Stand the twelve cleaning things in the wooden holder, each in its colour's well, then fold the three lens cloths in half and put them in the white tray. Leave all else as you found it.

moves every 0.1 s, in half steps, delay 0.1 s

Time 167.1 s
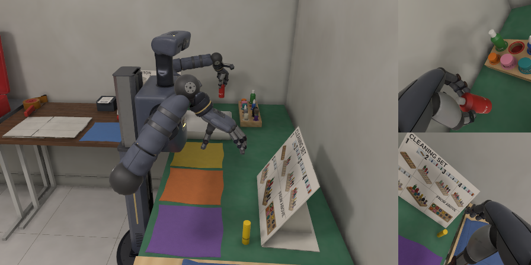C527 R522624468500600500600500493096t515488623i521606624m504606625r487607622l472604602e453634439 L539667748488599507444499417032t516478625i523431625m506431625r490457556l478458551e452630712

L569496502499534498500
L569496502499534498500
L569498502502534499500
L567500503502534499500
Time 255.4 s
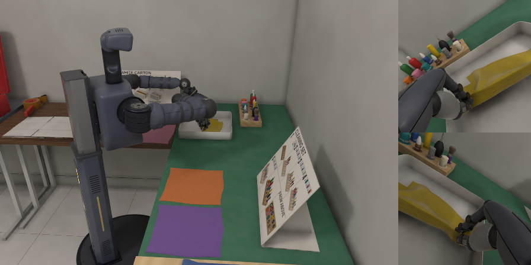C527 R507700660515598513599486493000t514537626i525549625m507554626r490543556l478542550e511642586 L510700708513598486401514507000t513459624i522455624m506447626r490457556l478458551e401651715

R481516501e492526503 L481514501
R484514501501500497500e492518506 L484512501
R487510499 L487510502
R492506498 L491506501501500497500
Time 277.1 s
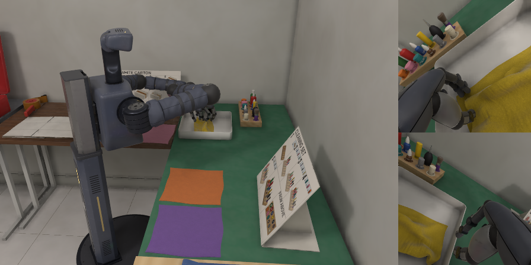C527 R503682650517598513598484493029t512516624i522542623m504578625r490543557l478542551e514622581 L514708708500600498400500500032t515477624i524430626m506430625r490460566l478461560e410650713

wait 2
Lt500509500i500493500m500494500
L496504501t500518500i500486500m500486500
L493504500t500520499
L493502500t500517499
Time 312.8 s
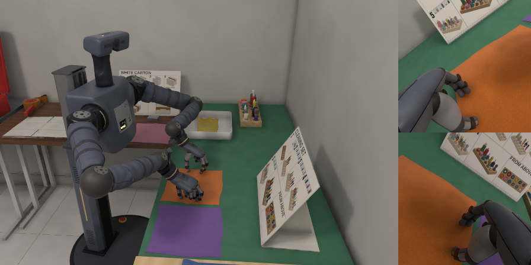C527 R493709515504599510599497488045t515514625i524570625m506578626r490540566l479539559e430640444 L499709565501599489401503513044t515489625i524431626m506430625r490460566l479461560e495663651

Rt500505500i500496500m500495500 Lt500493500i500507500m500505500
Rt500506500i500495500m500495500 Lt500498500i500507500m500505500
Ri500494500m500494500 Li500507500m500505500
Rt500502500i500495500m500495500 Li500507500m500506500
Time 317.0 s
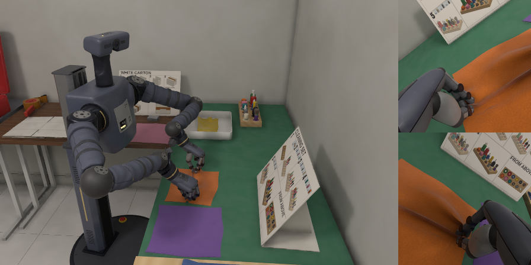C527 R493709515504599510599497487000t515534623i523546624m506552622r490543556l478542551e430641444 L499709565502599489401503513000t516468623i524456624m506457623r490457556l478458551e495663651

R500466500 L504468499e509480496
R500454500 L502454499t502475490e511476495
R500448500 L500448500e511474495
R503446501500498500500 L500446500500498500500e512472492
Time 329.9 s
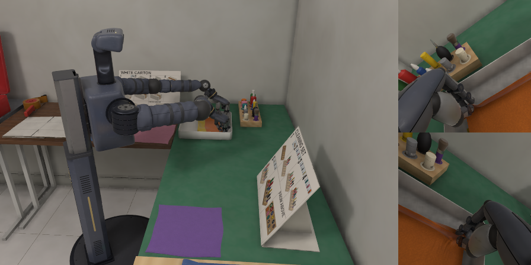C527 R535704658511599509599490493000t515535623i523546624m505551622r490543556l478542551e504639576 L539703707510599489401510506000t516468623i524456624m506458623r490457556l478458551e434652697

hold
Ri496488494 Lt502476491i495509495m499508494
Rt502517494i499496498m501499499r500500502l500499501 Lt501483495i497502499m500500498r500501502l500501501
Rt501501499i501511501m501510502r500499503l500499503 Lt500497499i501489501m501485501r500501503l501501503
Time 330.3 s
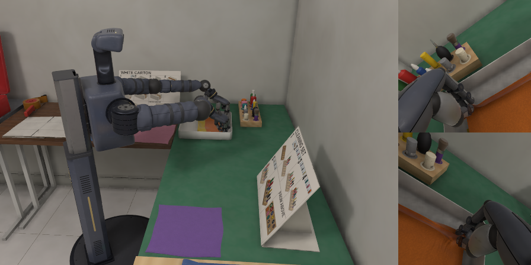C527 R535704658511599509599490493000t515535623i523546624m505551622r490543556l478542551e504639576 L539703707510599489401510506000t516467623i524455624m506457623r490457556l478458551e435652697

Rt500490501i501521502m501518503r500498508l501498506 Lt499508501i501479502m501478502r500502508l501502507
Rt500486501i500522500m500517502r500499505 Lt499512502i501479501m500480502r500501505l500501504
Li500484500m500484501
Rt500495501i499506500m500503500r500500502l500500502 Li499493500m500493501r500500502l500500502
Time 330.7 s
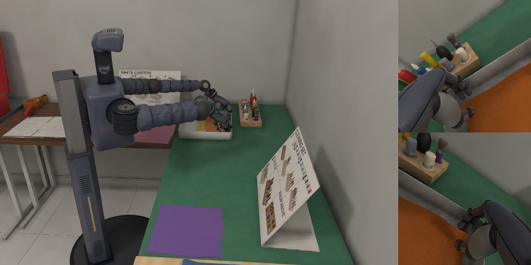C527 R535704657511599509599490493027t515526624i524567625m506569625r490541563l479539557e504639576 L539703708510599489401510506024t515474624i525434626m506436625r490459563l478460557e434652697

Lt500501500i499498500m500494501
Rr500500502l500500502 Lm500495501r500500502
Rr500500502 Lr500500502l501500501
hold
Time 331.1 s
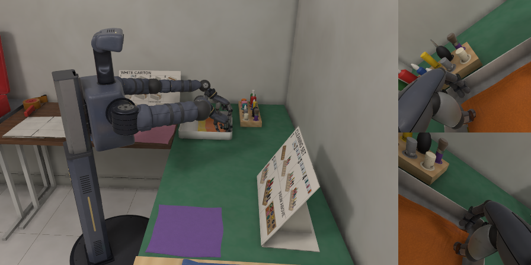C527 R535704657511599509599490493032t515523625i523570626m506570625r490541565l478539559e504639576 L539703708510599489401510506031t515476625i524430626m506430625r490460565l478460558e434652697

Rr500499501 Lm500497501
Ll500501501
R500498500 L500498500
Lm499500500
R500496500 L500496500m500501500
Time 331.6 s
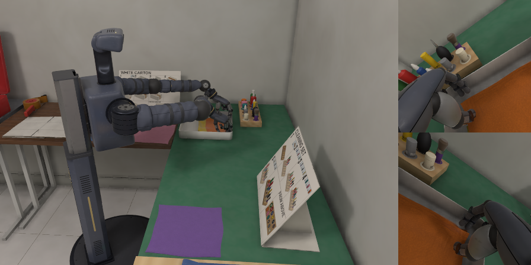C527 R535704658511599509599490493032t515523625i523570626m506570625r490540566l478539559e504639576 L539703707510599489401510507033t515477625i524430626m506428626r490460566l478461560e434652697

R500494500 L500494500m500502500
R500492500 L500492500
R499490498 L500488500
R499484498 L499484498
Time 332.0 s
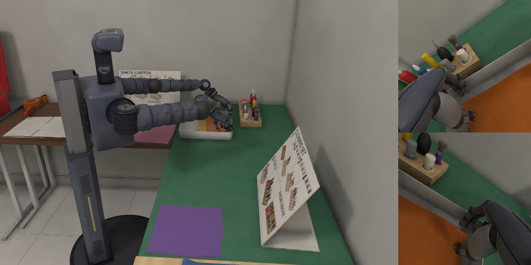C527 R535702658511599509599490493032t515523625i523570626m506570625r490540566l478539559e504638576 L539702707510599489401510507032t515477625i524430626m506429626r490460566l478461560e435651697

R500480500 L499480498e496484508
R498478501 L498478501
R497478499 L498478501
R497480499 L497482499
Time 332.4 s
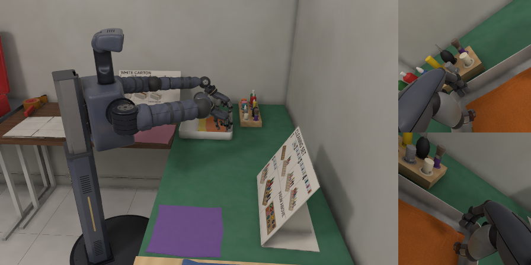C527 R534698658511599509599490493032t515523625i523570626m506570625r490540566l478539559e504636575 L539697708510599489401510506032t515477625i524430626m506430626r490460566l478461560e434648698

R498484501 L497484499
hold
hold
R499500498
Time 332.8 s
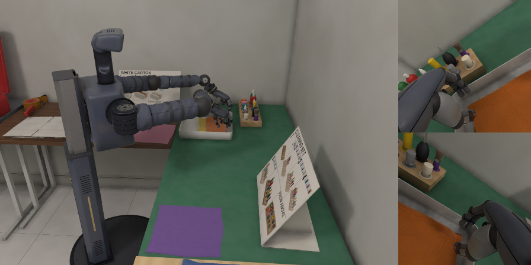C527 R534695658511599509599490493032t515523625i523570626m506570625r490540566l478539559e504634575 L539695708510599489401510507032t515477625i524430626m506430626r490460566l478461560e433647699

hold
R501498497t500497500i500503500m500503500 L499498498t500503500i500497500m500497500
R502490489500498500500t500489500i500512500m500512500 L493492490498498501500t500512500i500488500m500489500
R503480479501494502500t500486500i500514500m500514500 L488484479499496503500t500514500i500486500m500486500
R501472466501492502500 L485474467501494504500m500490499
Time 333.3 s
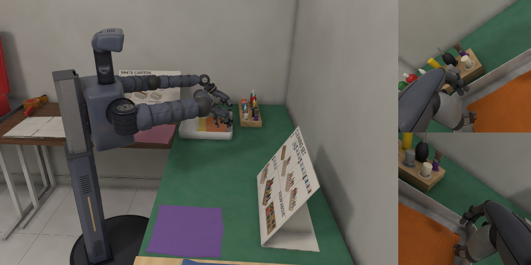C527 R534694656511599510599490494045t515517625i523577626m506577625r490540566l478539559e505634574 L538694706509599489401510505046t515483625i524423626m506423626r490460566l478461560e432647700

R501468454501490504500 L482468455501492504500
R502470438499488506500 L479470440499488503500
R508476425501484504500 L477476426499484503500
R513486415499480503500 L477486415498480504500
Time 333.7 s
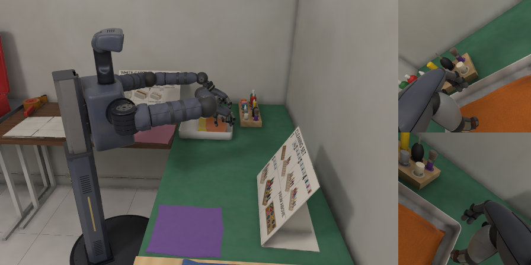C527 R535688645507599510600493502060t515509625i523584626m506584625r490540566l478539559e510629562 L534688695508599490400508498060t515491625i524416626m506416625r490460566l478461560e427643704

R518492411499478503500 L478492406499478503500e496482505
R518498411499478503500 L480496405499478503500e506482498
R516498412499478503500 L480498405499478503500
R517498414498478501500 L480498405498478501500
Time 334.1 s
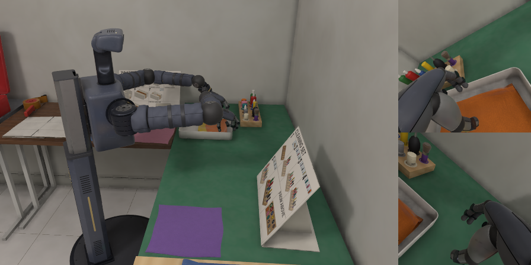C527 R538687626504599511598494518061t515509625i523584626m506584625r490540566l478539559e515626539 L529686676507599491402506482060t515491625i524416626m506416625r490460566l478461560e426640705

R517500414498478501500 L479498403498478501500
R519500413499478503500 L481500402498478504500
R520502415501478502500 L482500401499478503500
R521504416501478502500 L484502400498478501500e551500457
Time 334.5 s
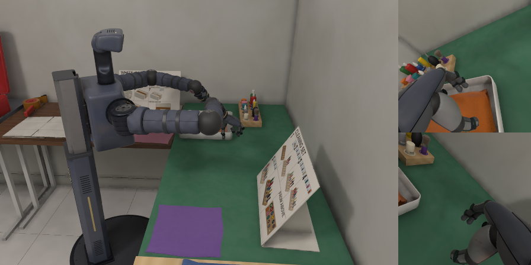C527 R542686608501599511594495534061t515509625i523584626m506584625r490540566l478539559e513626516 L525686655508599491406504467060t515491625i524416626m506416625r490460566l478461560e432640701

R521506416498478501500 L485506402498478501500e553500450
R522506418498478501500 L488508402499476503500
R523506420500478500500 L488508400499476503500
R525508418500478500500 L490508398500478500500
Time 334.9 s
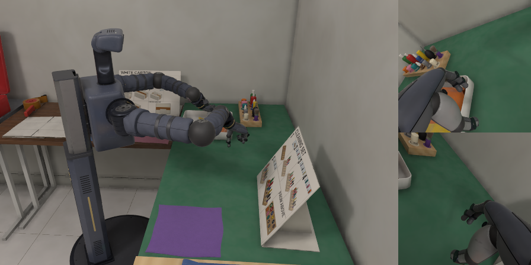C527 R547688590498599511587496549061t515509625i523584626m506584625r490540566l478539559e506627497 L523687634508599492413503451060t515491625i524416626m506416625r490460566l478461560e444641690

R524508421500478500500 L491508400500478500500
R521508426498480501500 L490506406500480500500e547506416
R518506433498482501500 L491506415500482500500e541498417
R515504447500484500500 L493506428500484500500e530502430
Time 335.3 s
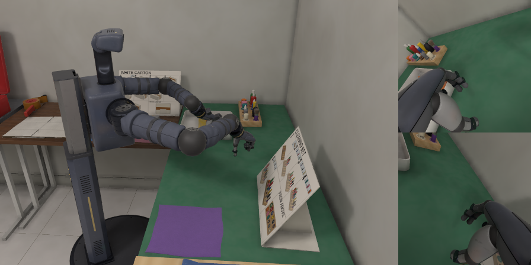C527 R552689574496599510578497562061t515509625i523584626m506584625r490540566l478539559e498629484 L521689613509599494422503438060t515491625i524416626m506416625r490460566l478461560e455643673

R513504455500486500500 L494504441498488501500
R509504467498490501500 L496502457498492501500
R506502479498494501500 L497502471500494500500
R503500491500496500500 L498500487
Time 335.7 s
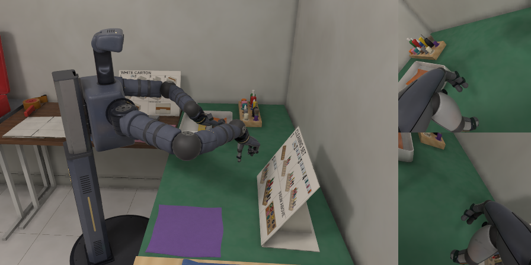C527 R555690565495599510573497569061t515509625i523584626m506584625r490540566l478539559e494630479 L520690601509599494427503431060t515491625i524416626m506416625r490460566l478461560e461644660

R501500497 L499500496
hold
hold
hold
B500500495
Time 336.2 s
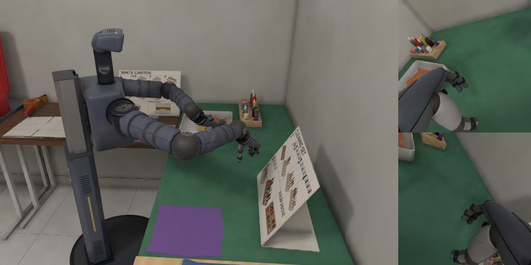C527 R555690564495599510572497570061t515509625i523584626m506584625r490540566l478539559e493630479 L520690600510599494428503431060t515491625i524416626m506416625r490460566l478461560e461644658

B500500485
B500500472
R499500496 B500500461
B500500452
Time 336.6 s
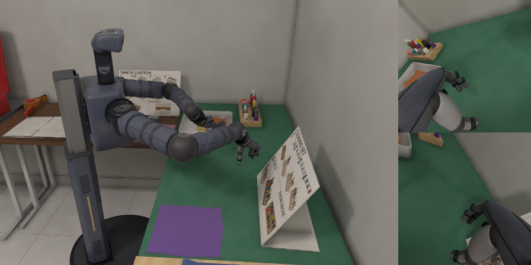C527 R554690558495599510574497567061t515509625i523584626m506584625r490540566l478539559e489630475 L521690595509599494425503434060t515491625i524416626m506416625r490460566l478461560e464645655

B500500444
L499500498 B500500437
R499498498 B500500430
B500500425
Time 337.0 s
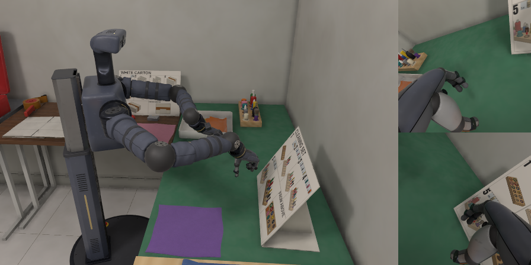C527 R549690531497599511584497554061t515509625i523584626m506584625r490540566l478539559e471630460 L522690574508599492415503447060t515491625i524416626m506416625r490460566l478461560e476645642

L499498498 B500500422
R497500499 L499498498 B500500421
B500500421
B500500422
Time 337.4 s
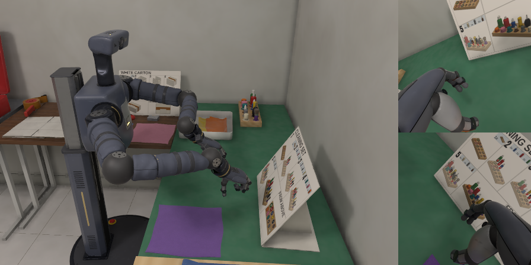C527 R534690496500599511594497533061t515509625i523584626m506584625r490540566l478539559e442630445 L518690544506599491405503467060t515491625i524416626m506416625r490460566l478461560e489644621

B500500425
B500500429
B500500435
B500500443
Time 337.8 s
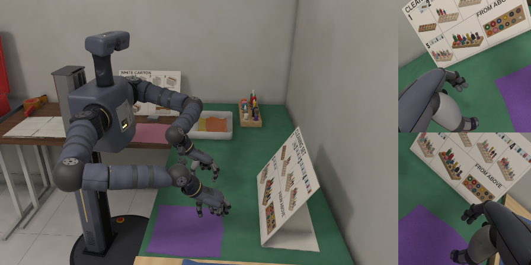C527 R512691466502599511599497511061t515509625i523584626m506584625r490540566l478539559e411630437 L507690516504599490401503490060t515491625i524416626m506416625r490460566l478461560e496644598

R501498502 B500500452
R502500503 L502500503 B500500462
B500500472
R502500503 B500500483
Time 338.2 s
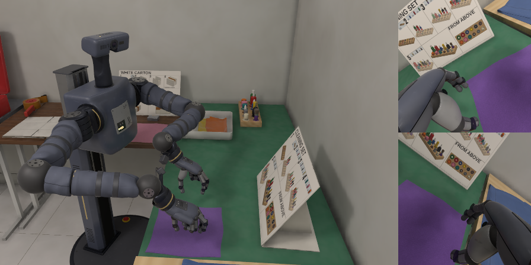C527 R494690449504599511600497496061t515509625i523584626m506584625r490540566l478539559e390630436 L496690500503599489400503505060t515491625i524416626m506416625r490460566l478461560e498644582

R504498502 L502500503
hold
L501500502
hold
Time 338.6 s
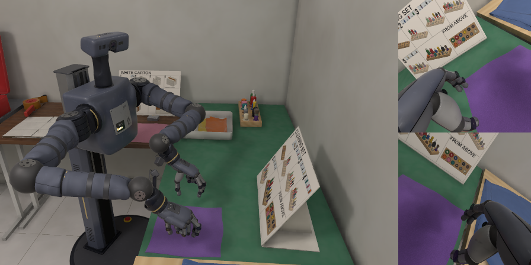C527 R491690447504599510600497493061t515509625i523584626m506584625r490540566l478539559e386630436 L494690497502599489400503508060t515491625i524416626m506416625r490460566l478461560e498645579

hold
R500508500 L500510500
R501518502 L501522502
R502528503 L502530503
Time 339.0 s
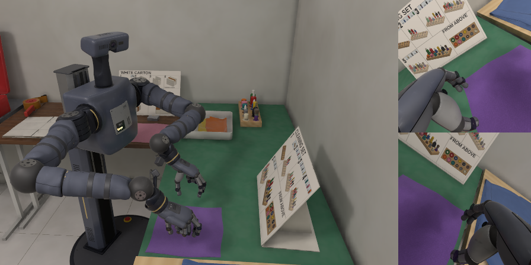C527 R491691447504599510600497493061t515509625i523584626m506584625r490540566l478539559e386630436 L494691497502599489400503508060t515491625i524416626m506416625r490460566l478461560e498645579

R502534503 L502534503
R499542503 L501540504500498500500
R499546503 L499544503
R501544502 L501544502
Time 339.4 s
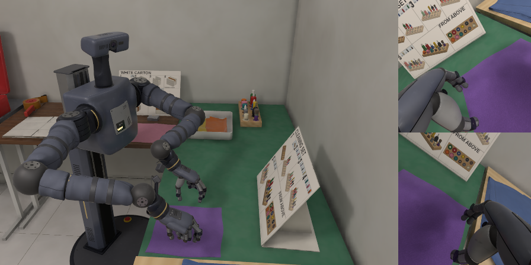C527 R491697447504599510600497493061t515509625i523584626m506584625r490540566l478539559e388632436 L495697497502599489400503507060t515491625i524416626m506416625r490460566l478461560e498649580

R501538502 L501540502
R501532502 L501532502
R501524502 L500526500
R500518500 L500518500e494520502
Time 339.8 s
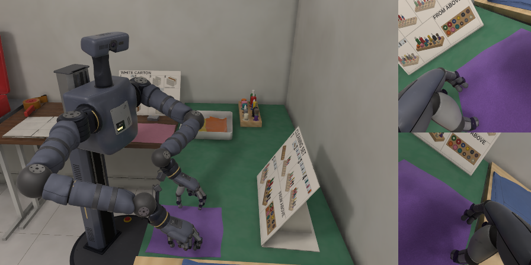C527 R491707448504599510600497493061t515509625i523584626m506584625r490540566l478539559e390634436 L495707498502599489400503507060t515491625i524416626m506416625r490460566l478461560e497654581

R500512500 L498512501e494522502
R500506500 L500506500e496514501
R498504501
hold
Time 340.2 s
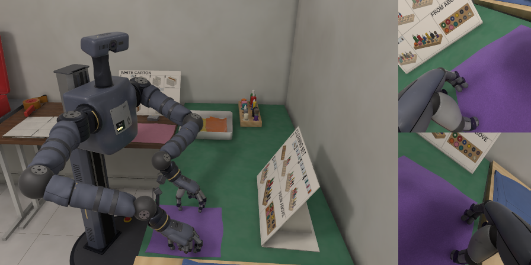C527 R491709448504599510600497493061t515509625i523584626m506584625r490540566l478539559e391635436 L495709498502599489400503507060t515491625i524416626m506416625r490460566l478461560e496657581

Rt500501499
Rt500503500i500497500m500496500 Lt500495500i500503500m500504500
Rt500505500i500496500m500495500 Li500504500m500505500
R500504500i500496500m500495500 Lt500495500i500504500m500505500
Ri500496500m500495500 Lt500495500i500504500m500505500
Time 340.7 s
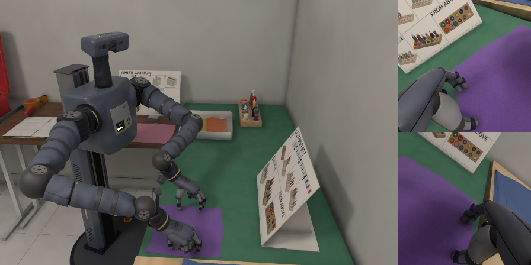C527 R491709448504599510600497493059t515509624i523583626m506582625r490540566l478539559e391635436 L494709498502599489400503507058t515490625i524417626m506418625r490460566l478461560e496658581

Rt500505500i500495500m500495500 Li500505500m500505500
Ri500495500m500495500 Li500505500m500505500
Ri500494500m500495500 Lt500500499i500506500m500505500
Ri500494500m500495500 Li500506500m500505500
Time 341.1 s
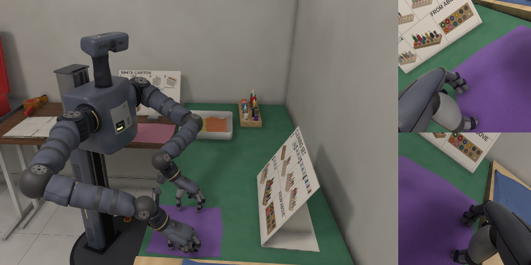C527 R491709448504599510600497493051t515510624i523576626m506575625r490540566l478539559e391635436 L494709498502599489400503507051t515489625i523423626m506424625r490460566l478461560e495658581

Rt500505500i500494500m500495500 Li500506500m500505500
Rt500501500i500494500m500495500 Lt500499501i500506500m500505500
Ri500494500m500495500 L500504500i500506500m500505500
Ri500494500m500495500 Li500506500m500506500
